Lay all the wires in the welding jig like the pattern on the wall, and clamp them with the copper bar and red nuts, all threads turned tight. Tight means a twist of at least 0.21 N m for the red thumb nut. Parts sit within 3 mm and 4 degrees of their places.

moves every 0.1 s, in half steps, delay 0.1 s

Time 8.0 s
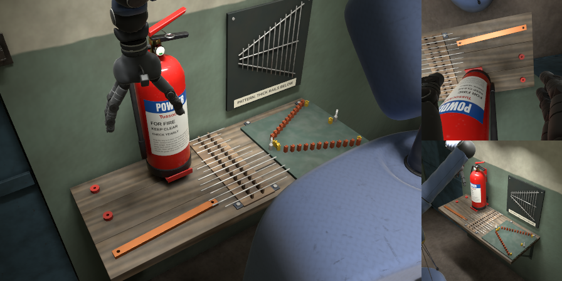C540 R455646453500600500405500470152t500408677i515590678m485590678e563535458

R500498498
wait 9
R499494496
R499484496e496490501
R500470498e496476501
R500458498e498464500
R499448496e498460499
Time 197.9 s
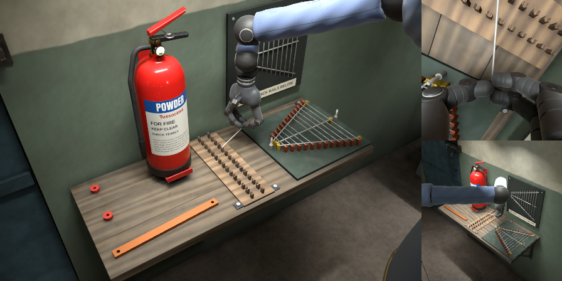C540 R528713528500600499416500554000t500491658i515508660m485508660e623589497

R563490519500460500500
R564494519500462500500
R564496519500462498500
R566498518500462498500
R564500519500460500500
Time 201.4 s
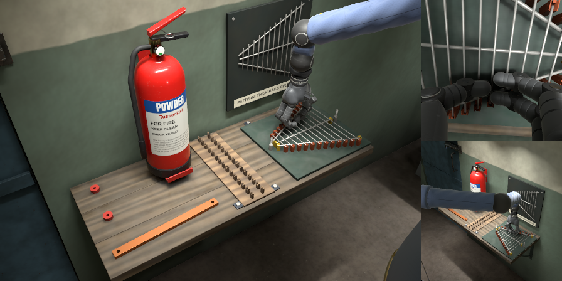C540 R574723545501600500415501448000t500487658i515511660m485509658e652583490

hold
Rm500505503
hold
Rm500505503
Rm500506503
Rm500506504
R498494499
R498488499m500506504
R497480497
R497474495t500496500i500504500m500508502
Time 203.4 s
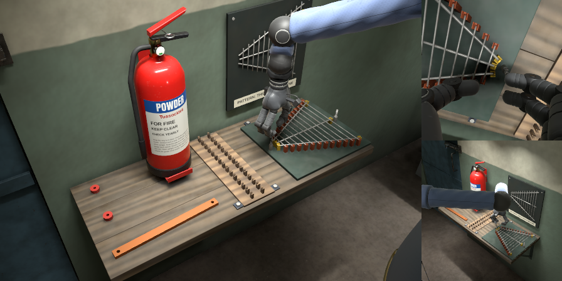C540 R550712519501600500434501425035t500470658i515528660m485528660e646584492

R423500414498462500500e436506518
R423500416500462500500e432510515
R420504409500458500500
R418502409500458500500
R425510414498462500500
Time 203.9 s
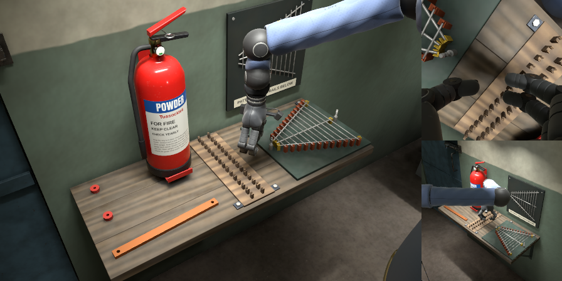C540 R530712497501600500462501407035t500470658i515528660m485528660e630587496

R425510414498462500500
R423510416500462500500e409514506
R423510416500460500500e404512503
R423510416500460500500e405520499
R423512416500462500500e408524496
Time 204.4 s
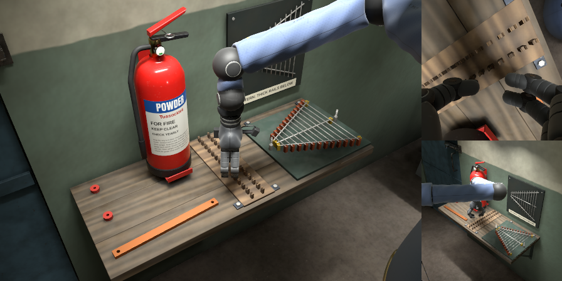C540 R510716475501600500497500400035t500470658i515528660m485528660e607591498

R422512416500464502500e403522491
R422514418500464502500
R422516418500466500500
R422516418500468500500
R422516420498470500500
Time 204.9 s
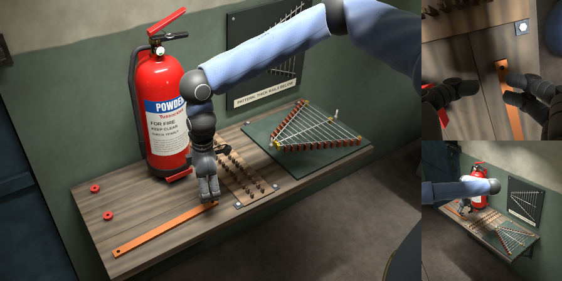C540 R489720454501600501530500404035t500470658i515528660m485528660e581597495

R425516424498474500500e404516472
R431514429500476502500
R437512437500480502500
R448512449500484500500
R462510462500488500500
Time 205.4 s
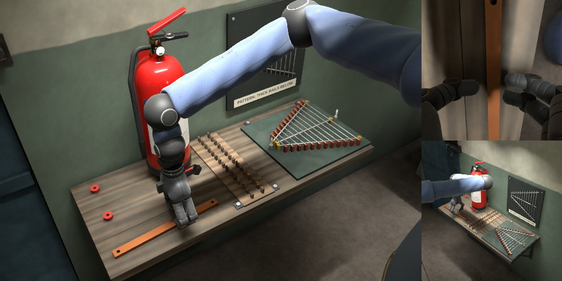C540 R470725436501600500551500414035t500470658i515528660m485528660e556602488

R478506477
hold
hold
hold
R502506500500500502500
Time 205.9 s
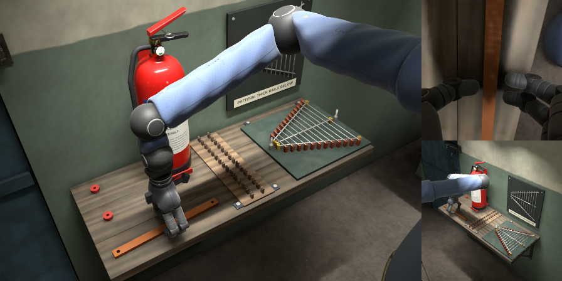C540 R465727431501600500556500417035t500470658i515528660m485528660e549604484

R500516500501500504500
R502520500
R500518498
R500516498
R501512498
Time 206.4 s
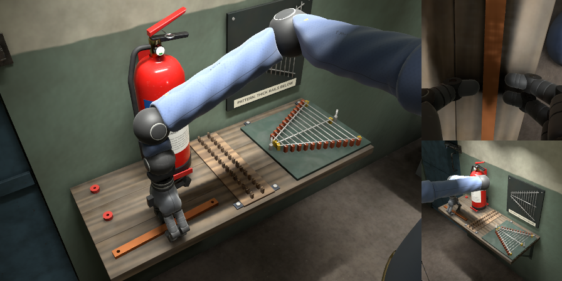C540 R465731431500600501556501417035t500470658i515528660m485528660e550606484

hold
Rt500505500i500496501m500496501
hold
Ri500496501m500496501
R502504500t500503501i500496501m500496501
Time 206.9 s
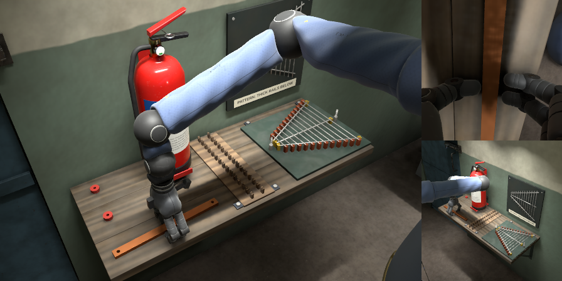C540 R465732431500600500556501417029t500474658i515526659m485525659e550607484

Rt500498501i500496501m500496501
Rt500497500i500496501m500496501
Ri500496500m500495500
Ri500496500
Ri500496501m500496501
Ri500496501m500501501
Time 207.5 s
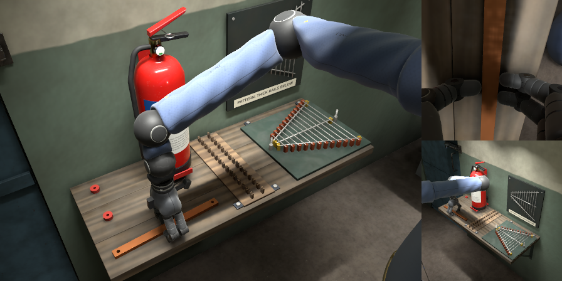C540 R465732431500600500556501417024t500473658i515519659m485519659e550607484

Rt500504500i500499500m500499500
Rt500510497i500496498m500495498
Rt500515494i500492496m500491496
Ri500490495m500489495
Rt500513494i500489495m500488495
hold
Ri500489496
hold
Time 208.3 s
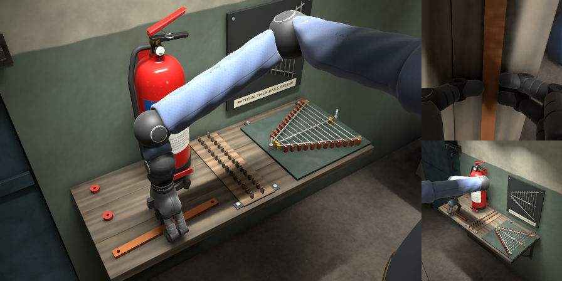C540 R465732431499600500556501417018t500477658i515518659m485518659e550607484

hold
R502498500
R502494500
R502490500
R502486500
R501484498
R501480496
R501476496
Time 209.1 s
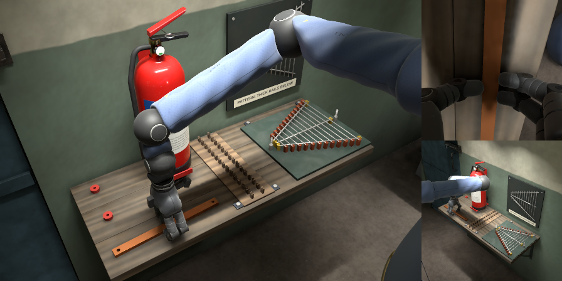C540 R465731431500600501556501417018t500477658i515518660m485518660e550606484

R500474498
R500476498
hold
hold
hold
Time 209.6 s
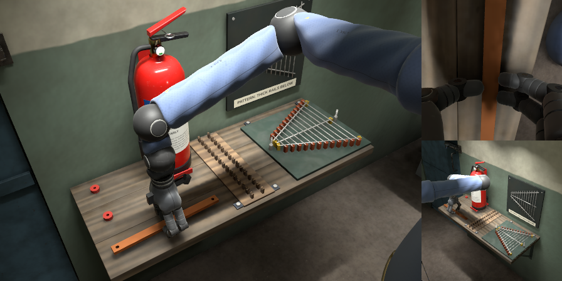C540 R465728431499600501556501417018t500477658i515518660m485518660e551605485

R505488503
R513482509500500498500
R520478516e519488510
R525476518e524482513
R533474525
R538472528
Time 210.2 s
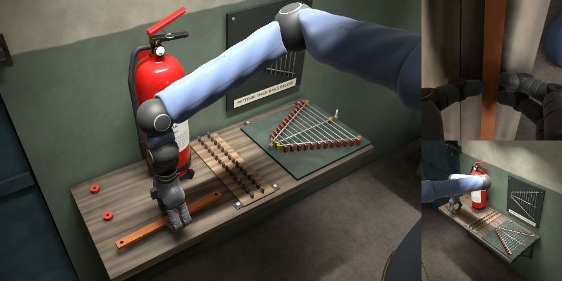C540 R468726434500600500556500417018t500477658i515518660m485518660e554602487

R541470533
R544468536
R550468543
R554470544500502498500
R557472548
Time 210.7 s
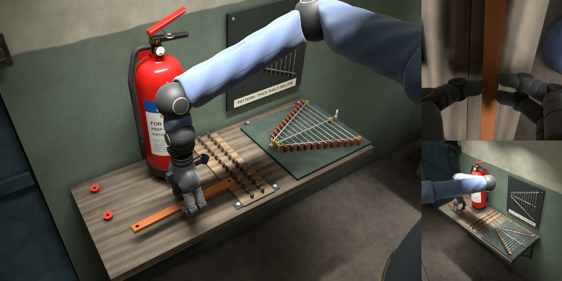C540 R479720444500600500556500417018t500477658i515518660m485518660e568598492

R560472549e572482517
R564472552e578480516
R567474555e584480514
R570476557e585480512
R572476558502502500500e589484509
